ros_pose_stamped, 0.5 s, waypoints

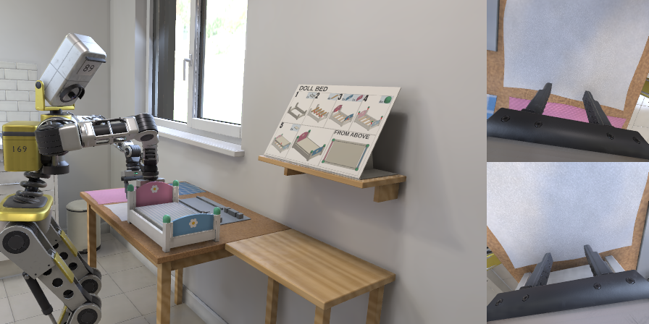R 396 51 37, 3 -10 -99, 96 28 0, 61. L 344 241 36, 5 -18 -98, -96 -28 0, 60. Base. Camera 199 -1616 547, 34 93 -18, 94 -33 6
right_pose: {position: {x: 0.3963, y: 0.0508, z: 0.0367}, orientation: {x: 0.601, y: 0.798, z: -0.032, w: 0.042}}
right_gripper: {position: 0.0610}
left_pose: {position: {x: 0.3442, y: 0.2407, z: 0.0364}, orientation: {x: 0.795, y: -0.599, z: 0.075, w: 0.056}}
left_gripper: {position: 0.0603}
base: {forward: 0.0000, left: 0.0000, turn_left: 0.000}

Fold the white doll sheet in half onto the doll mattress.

right_pose: {position: {x: 0.3952, y: 0.0502, z: 0.0139}, orientation: {x: 0.601, y: 0.798, z: -0.032, w: 0.042}}
left_pose: {position: {x: 0.3428, y: 0.2396, z: 0.0143}, orientation: {x: 0.795, y: -0.599, z: 0.075, w: 0.056}}
